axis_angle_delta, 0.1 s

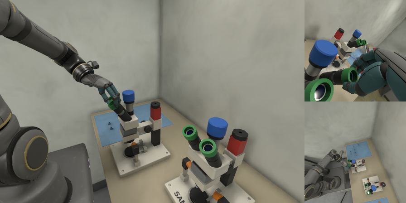R 290 134 1071, 28 -14 -95, 43 -87 25, 26, tips 13 20 104, 19 59 105, 4 59 105. Base. Camera 217 -309 1284, 40 81 -44, 89 -45 -1

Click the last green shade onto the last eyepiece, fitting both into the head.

position: 0.3 0.0 -0.6; gripper: 1.1; thumb: 0.4 2.9 -1.1; index: -0.2 -2.0 -0.7; middle: 0.0 -0.8 -0.3
